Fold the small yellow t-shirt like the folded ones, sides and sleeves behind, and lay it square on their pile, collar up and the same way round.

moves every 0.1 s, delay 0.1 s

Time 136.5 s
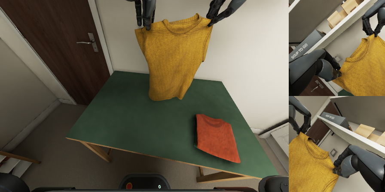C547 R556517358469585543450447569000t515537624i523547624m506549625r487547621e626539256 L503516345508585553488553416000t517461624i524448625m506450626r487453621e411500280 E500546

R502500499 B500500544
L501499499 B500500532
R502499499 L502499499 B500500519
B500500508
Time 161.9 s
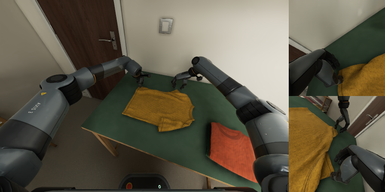C547 R562623392501600500409501541034t517522623i526572624m506572625r485573621e598573298 L492623402500600500489500401031t517477623i526430624m506430624r485429621e431558311 E500546

R499508498 L503508499
R499508498500500501500 L503507499
R499507498 L502506499
R499506498 L502506499
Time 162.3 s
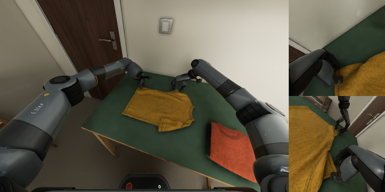C547 R562626391500600500409500541034t517522623i526572624m506572625r485573621e598574297 L493626401500600500488500401031t517477623i526430624m506430624r485429621e432560312 E500546

R499505499 L502506499
R500505499 L501504499
L500502499
hold
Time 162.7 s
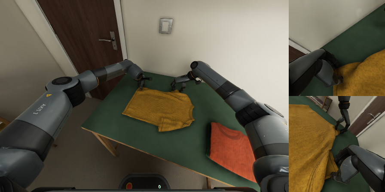C547 R562629391500600500409500541034t517522623i526572624m506572625r485573621e598575297 L494628401500600500489500401031t517477623i526430624m506430624r485429621e433561312 E500546

L500500500
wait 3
R500501500 L500501500
R500503500 L500503500
R500504499 L500504500
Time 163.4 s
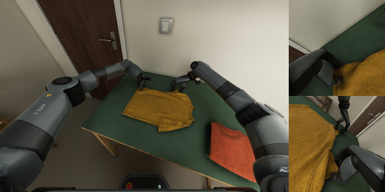C547 R562629391500600500409500541034t517522623i526572624m506572625r485573621e598575297 L494628401500600500489500401031t517477623i526430624m506430624r485429621e433561312 E500546

R500504499 L500504500
R500504500 L500504499
R499505501
R499505501i500500501
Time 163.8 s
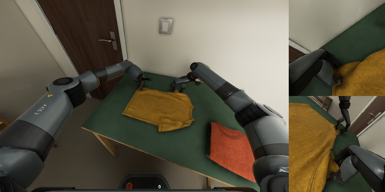C547 R562630391500600500409500541034t517522623i526572624m506572625r485573621e597576297 L494629401500600500489500401030t516477623i526430624m506430624r485429621e433561312 E500546

R500506500t500499501 L500505500
hold
hold
Lt501501501
R500506500i500502500 Lm500500501
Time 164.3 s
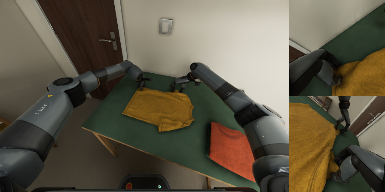C546 R562630391499600500409499541034t517521624i526571625m506572625r485573621e597576297 L494629402500600500488500401030t516476624i526430624m506430625r485429621e434561312 E500546

L500506501
hold
Ri500503501
Rt500499500 L500506500t501501500m500499500
Rt500504500i500499501m500497500r500497500 Lt501497500i500502500m500503500r500502500
Rt500506500i500495500m500495500r500495500 Lt500495500i500504500m500505500r500505500
Ri499494500m500495500r500495500
Rt500507500i499493500m500495500r500495500 Lt501494500i500504500m500506500r500505500
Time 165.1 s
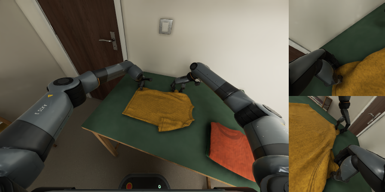C546 R562630391499600500409499541029t516524624i526570625m506569625r485569621e597576297 L494629402500600500488500401026t516475624i525433624m506433625r486432621e434561312 E500546

Rt500507499i499493499m500495500r500495500 L499505501t501493499i500504500m500506499r500505500
R501506501t501507499i499492499m500495500r500495500 Lt501498499i500504500m500506499r500505500
Rt501507499i500497499m500495500r500495500 Li500504500m500505500r500505500
Rm500495500r500495500 Li500504500m500504500r500505500
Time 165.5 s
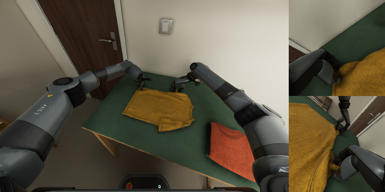C546 R562630391499600500409499541018t517529624i525564625m506563625r486563621e597576297 L494629401500600500488500401019t516474624i525437625m506440624r486438621e434561312 E500546

Rm500495500r500495500 Li500504500m500504500r500505500
Rt500505500m500495500r500495500 Lt501499500i500505500m500505500r500505500
Rm500495500r500495500 L500505501i500505500m500505500r500505500
Rt500505500m500494500r500494500 Li500505500m500505500r500505500
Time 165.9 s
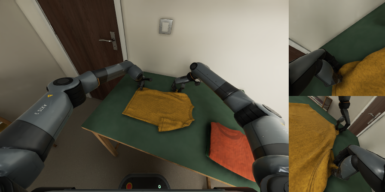C546 R562630391499600500409499541012t517532624i525565625m506557625r487557621e597576297 L494629401500600500488500401014t516474623i524442625m506445624r487444621e434561312 E500546

Rt500507500m500494500r501494500 Li500505500m500505500r500505500
Rt500502499m500494499r501494500 L500506501i499505500m500505500r500505500
Rt500504499m500498499r500499500 Li499506499m500504500r500505500
Rt501515495i499493498m500496498 Lt501496500i500503499m500501500
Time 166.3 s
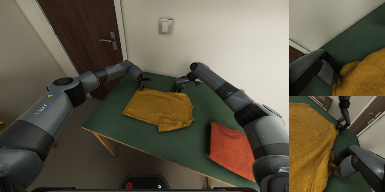C546 R562630391500600500409500541007t517534624i525564625m506551625r487550621e597576297 L494629402500600500488500401009t516475624i524448625m506451625r487450621e434561312 E500546

Rt502525491i499488496m500494497 Lt502485497i499506497m500503498
Rt504530487i499485495m500492496 L500505501t503474493i499511495m500505497
Lt504468489i499514494m500508496
hold
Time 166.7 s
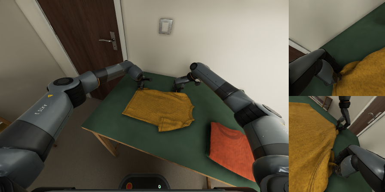C546 R562630391500600500409500541000t517541623i524558623m506551625r487552621e597576297 L494629401500600500488500401000t516469623i524452623m506452624r487453621e434561312 E500546

Lt504471489i499514494m500508496
R499505500i499490496r500499500 Li499515493m500509496
L499505501t504470489
R499506501 Lt504469488i499515492
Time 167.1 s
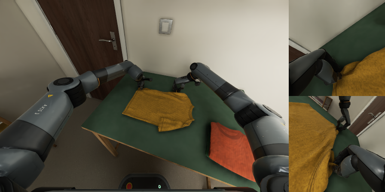C546 R562631391500600500409500541000t517541623i524557623m506552625r487551621e597576297 L494629401500600500488500401000t516469623i523453624m506453624r487453621e434561312 E500546

hold
hold
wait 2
R500504504500501500500 L499504503500500500500
R501502507501502499500 L499503505501500500500
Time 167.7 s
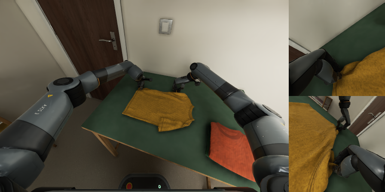C546 R562631392500600501409500542000t518541623i524557623m506552625r487551621e597576297 L494629402500600500488500401000t516468624i524452624m506453625r487453621e434561312 E500546

R503500510502502499500t503525488 L499501506502499500500
R504497511502502499500 L499499506502499500500
R504494510503502499500 L499497505503499499500
R503492509503502498500 L499495504
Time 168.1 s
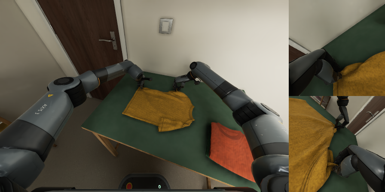C547 R563629395501600504410500544000t518542623i524557623m506552625r487551621e596575298 L494628403500600503490503401000t516468624i524452624m506452625r487453621e434561312 E500546

R503490508503502498500 L499494504503500500500
R503489507503502498500 L500494504503500500500
R503489505503503498500 L499494503503499499500
R501488503503503498500 L499493502503499499500
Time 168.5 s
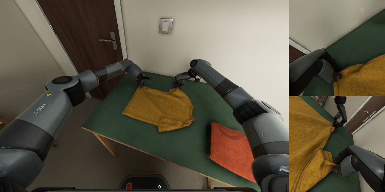C547 R565625398504600507412500547000t518542622i524557623m506552625r487551621e596574298 L494626405501600507490507401000t516468624i524452624m506452625r487453621e433560312 E500546

R500485501503502499500 L499492501503500500500
R501482501502502499500m500490495 L499492501503500500500
R502481501502502499500 L498492501503500500500
R500480501502502499500 L498491501503500500500
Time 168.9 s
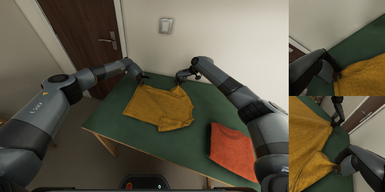C547 R565619399506599511413500550000t518542622i524557623m506552625r487551621e598572297 L493623406501599511491512401000t516468624i524452624m506452625r487453621e432558312 E500546

R500479500502503499500 L498491501503500500500
R500479500502502499500 L498492501503500499500
R500481500502502499500 L499493500503500499500
R499482499 L500493499503500500500
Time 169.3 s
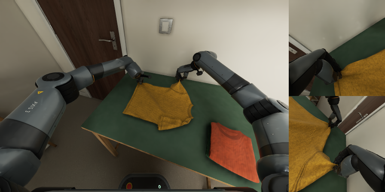C547 R565610399508599514415500553000t518542622i524557623m506552625r487551621e601570296 L492619406502599516491516402000t516468624i524452624m506452625r487453621e429556311 E500546

R498484497 L500493498
R498484495 L498492498502500500500
R498485492 L498493497502501499500
R497486490e509493493 L498494495502501499500
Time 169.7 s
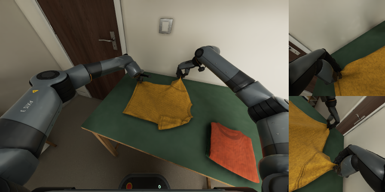C547 R565603398509599514416500554000t518542622i524557623m506552625r487551621e602567295 L492616406502598519491520402000t516468623i524452624m506452625r487453621e427554311 E500546

R496488489 L498494495
R496488488 L499494495501500500500
R496489487 L498495494502500500500
R495489486 L498496494
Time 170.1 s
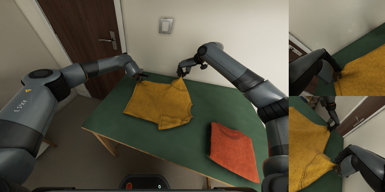C547 R563597393509599514416500554000t518542622i524557623m506552625r487551621e606565292 L492613404503598522490522403000t516468623i524452624m506452625r487453621e424552310 E500546

R495490486 L498496494501501500500
R496491487 L498496494501501500500
R496493488500500500500 L498496494501500500500
R496494488 L498497495501500500500
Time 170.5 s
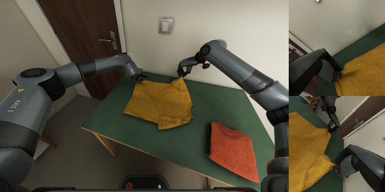C547 R561593387509599514416500554000t518542622i524557623m506552625r487551621e610563289 L491612401503597524489524403000t516468623i524452624m506452625r487453621e421551309 E500546

R496494489 L498497495501500500500
R496494490 L499498495501500500500
R498497494
hold
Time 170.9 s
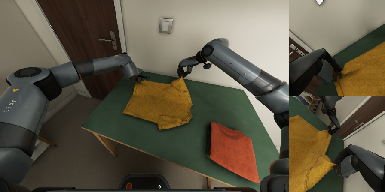C547 R560590383509599515416500554000t518542622i524557623m506552625r487551621e612562286 L490611399503597525489525404000t516468623i524452624m506452625r487453621e419550308 E500546

hold
hold
hold
hold
hold
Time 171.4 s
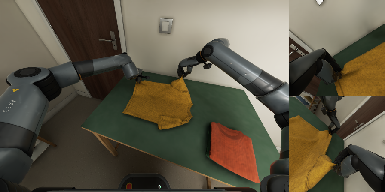C547 R560591382509599514416500554000t518542622i524557623m506552625r487551621e613562286 L490611399503597525489525404000t516468623i524452624m506452625r487453621e418550308 E500546

hold
R499501497501500499500 L499500498
R497503493 L498501497501500500500
R496504490501500499500 L498502496
R497504490502500499500 L499503495
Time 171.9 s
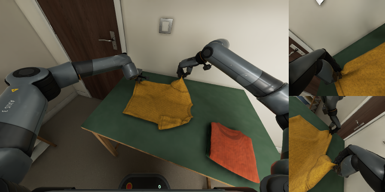C547 R559591381510598515416500554000t518542622i524557623m506552625r487551621e613563285 L490611398503597526489526404000t516468623i524452624m506452625r487453621e418550307 E500546

R497505490502500499500 L498503494501500500500
R496506489502500499500 L498503494
R495507488502500498500 L498503494501500500500
R494507487 L498503494
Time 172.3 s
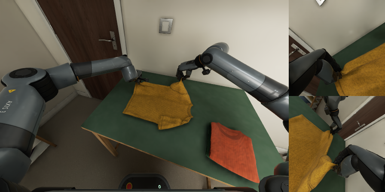C547 R558594377511598518416500554000t518542622i524557623m506552625r487551621e616563281 L489612396503596527489527404000t516468623i524452624m506452625r487453621e416550307 E500546

R495508487502500499500 L497504494501500499500
R495509487502500498500 L498504494
R495510486502500498500 L498504493501500500500
R495511486502500499500 L498504493
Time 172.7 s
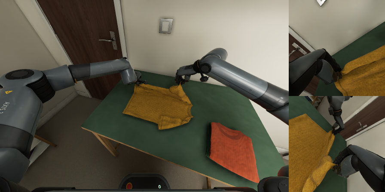C547 R555597371514597521416500554000t518542622i524557623m506552625r487551621e619563276 L488614394504596528490528405000t516468623i524452624m506452625r487453621e414550306 E500546

R495512486503500499500e507497487 L498505494501500500500
R495513485503500498500 L498506494501500500500
R494514485502500498500 L497506494501500500500
R494513486502500499500 L498505493501500500500
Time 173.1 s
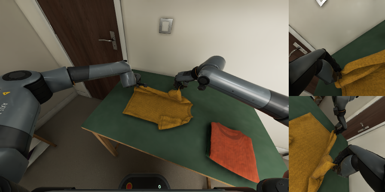C547 R553602365516596525416500554000t518542622i524557623m506552625r487551621e621562271 L487616391503595530489530405000t516468623i524452624m506452625r487453621e412551305 E500546

R495514486502500499500 L498505494
R496514487502500498500 L498505494501500500500
R496514488502500498500 L498505494
R495515488502500499500 L499506494501500500500
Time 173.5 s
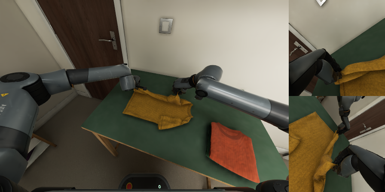C547 R551608359518594528416500554000t518542622i524557623m506552625r487551621e623564267 L486618389503595531490531406000t516468623i524452624m506452625r487453621e410552304 E500546

R495515488502500499500 L498506495
R496514490502500498500 L498505495501500500500
R496514490 L498504495
R497514491502500499500 L498504495
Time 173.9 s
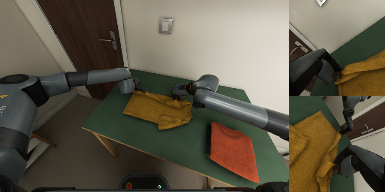C547 R549615354520593531416501554000t518542622i524557623m506552625r487551621e624567264 L486621386503594533489533406000t516468623i524452624m506452625r487453621e409553303 E500546

R497513492 L499504496501500500500
R497512492501500499500 L499504496
R497511493501500499500 L499504497
R497511494502500499500 L499503497
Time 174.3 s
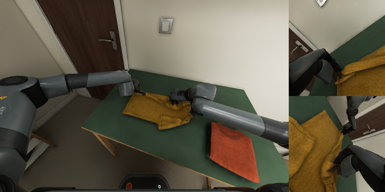C547 R548620350521592532416500554000t518542622i524557623m506552625r487551621e624569262 L485622384503594533490534406000t516468623i524452624m506452625r487453621e408554303 E500546

R498510494 L499503497
R499508495 L499502497501500499500
hold
hold
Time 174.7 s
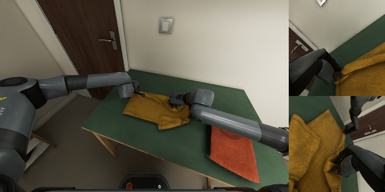C547 R547624348522591534416500554000t518542622i524557623m506552625r487551621e624572260 L485624383504594534490534407000t516468623i524452624m506452625r487453621e407555302 E500546

R500500500 L500500500
hold
R500500501
R501496503 L500498501
R502492506 L501496503
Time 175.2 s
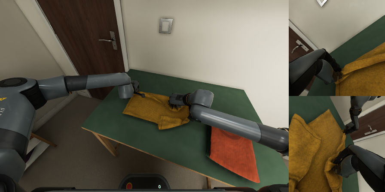C547 R547624348522592534416500554000t518542622i524557623m506552625r487551621e624572260 L485624383504594534490534407000t516468623i524452624m506452625r487453621e407555302 E500546

R503489508499500500500 L502494504499500501500
R504488509 L502494504
R504487511499499501500 L502494504
R504487512 L502494505
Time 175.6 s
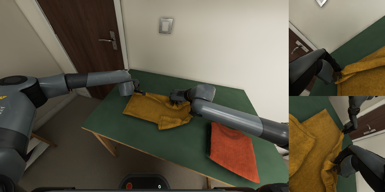C547 R549620352522592533416501554000t518542622i524557623m506552625r487551621e624570262 L485621385503594533490533406000t516468623i524452624m506452625r487453621e408553303 E500546

R505486513498500501500 L502493506
R506486514498500501500 L502493506
R506486515498500501500 L502494507499500500500
R507487516498500501500 L502495507
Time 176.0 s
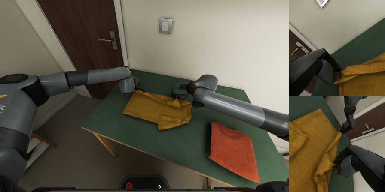C547 R551614358520593531415501553000t518542622i524557623m506552625r487551621e623567265 L486619387503594533490533406000t516468623i524452624m506452625r487453621e409552303 E500546

R507487518498500502500 L502496507
R507486520498500502500 L503497508499500500500
R508486521497500502500 L503497509
R509486522497500502500 L503497509499500500500
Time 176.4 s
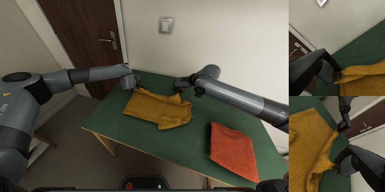C547 R554608366518595527415501553000t518542622i524557623m506552625r487551621e622565270 L487617391503595531490532406000t516468623i524452624m506452625r487453621e411552305 E500546

R510487523497500502500 L503497509
R509489524497500502500 L503498510499500500500
R509492524497500502500 L503499510498500501500
R510495524497501502500 L503500510
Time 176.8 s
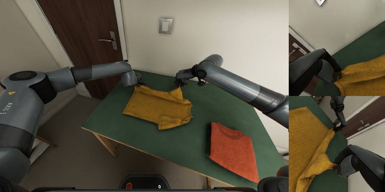C547 R558603376515596523415501553000t518542622i524557623m506552625r487551621e618565277 L489616395503595530490530405000t516468623i524452624m506452625r487453621e414552306 E500546

R510499524497501502500 L503501510499500500500
R510502524498500502500 L503502510499500500500
R509505524498500502500 L504503510499500500500
R509507523498500502500 L503504510499500500500
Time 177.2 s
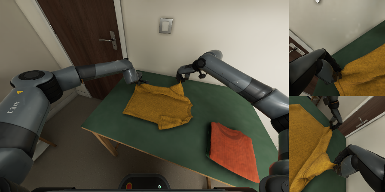C547 R562603387512598518415500553000t518542622i524557623m506552625r487551621e613566285 L490617399503596528489528405000t516468623i524452624m506452625r487453621e418552308 E500546

R508508520498500501500 L503505509499500500500
R507508518498500501500 L502505508499500500500
R506509516499500501500 L502505506499500500500
R506511514499500501500 L502505505
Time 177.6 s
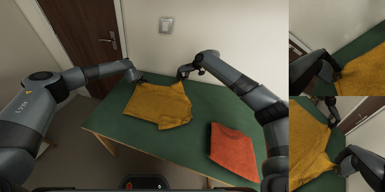C547 R565607395510598515415500553000t518542622i524557623m506552625r487551621e606568292 L491619403503597526489526404000t516468623i524452624m506452625r487453621e422554309 E500546

R506512512 L503505505
R505513510499500500500 L501505505
R503514509 L501506503
R503514508 L501505503
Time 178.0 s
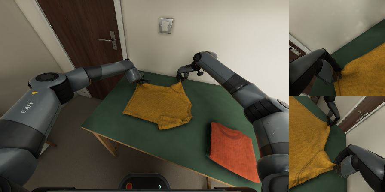C547 R567614401509599513415501553000t518542622i524557623m506552625r487551621e599569297 L492621405503597526489526404000t516468623i524452624m506452625r487453621e426556310 E500546

R503514506500500501500 L501504503
R502512505 L501504502
R502507503
hold
